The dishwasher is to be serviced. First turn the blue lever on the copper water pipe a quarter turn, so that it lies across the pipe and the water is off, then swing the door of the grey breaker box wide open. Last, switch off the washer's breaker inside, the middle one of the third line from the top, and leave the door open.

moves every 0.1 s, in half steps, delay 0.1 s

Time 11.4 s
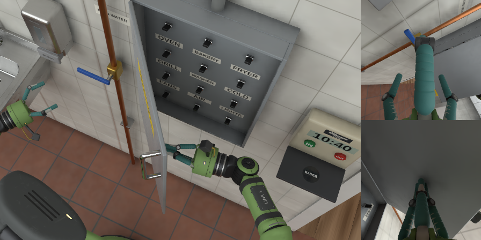C566 R489766346403500526478550416002e561743268 L400820412584500554499400500102e328768342

R352500486500496500500e491504550
R352500498500502500500
R360502509500510500500e489536560
R369502518500516500500e485562559
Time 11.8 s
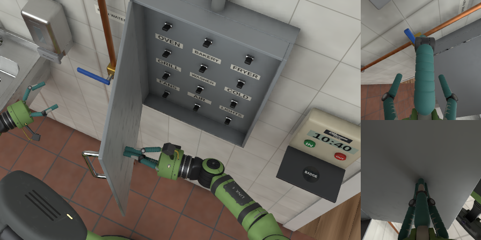C566 R465766345403500525479550416002e559744277 L400820412584500554499400500102e328768342

R384502524500522500500e480582556
R397500528500524500500e476592554
R412500532500528500500e471592551
R426500533500528500500
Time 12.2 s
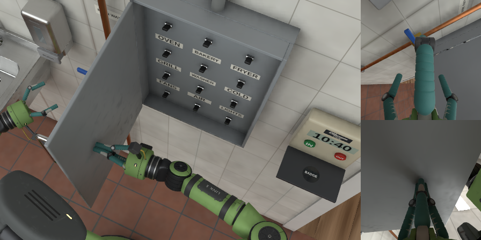C566 R448767349407500536469550419002e556757286 L400820412584500554499400500102e328768342

R436500534500528500500
R455500535500528500500e463572538
R507502545500534500500e484556502
R568506559498542500500e505536465
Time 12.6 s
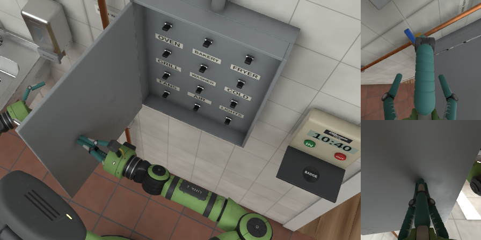C566 R439767354414501550457550425002e550769292 L400820412584500554499400500102e328768342

R615512568498548500500e521524436
R636514570498550500500
R642516570498552498500
R640516570498552498500
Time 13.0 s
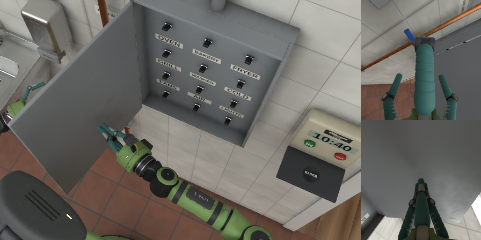C566 R459768365430501571438549439002e554772282 L400820412584500554499400500102e328768342

R641516566498552498500
R641516562498552498500
R644514555498552498500
R645514549498552498500
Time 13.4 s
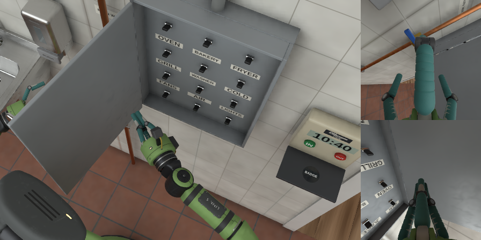C566 R481771376453503588424549457002e555774274 L400820412584500554499400500102e328768342

R645514547498554498500
R640514542498552498500e495520481
R623514538498546498500e494518489
R601510529498538498500
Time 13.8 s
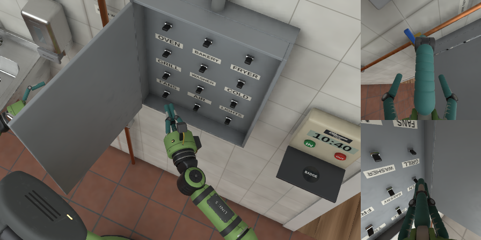C566 R504773383479505598416550480002e555776270 L400820412584500554499400500102e328768342

R565506518500526498500
R534504509500514500500
hold
R502500502
